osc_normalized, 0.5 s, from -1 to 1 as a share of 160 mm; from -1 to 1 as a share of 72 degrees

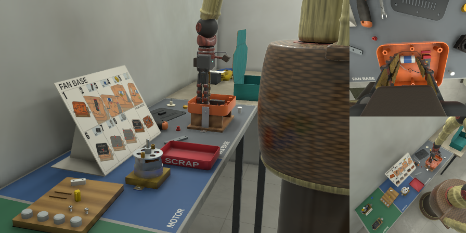R 504 -252 101, 0 0 -100, 17 -99 0, 54. Base. Camera -88 995 414, 49 -83 -27, -86 -51 0

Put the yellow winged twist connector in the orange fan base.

[0.000, 0.083, 0.317, 0.001, 0.000, 0.039, 0.19, 0.000, 0.000, 0.000]
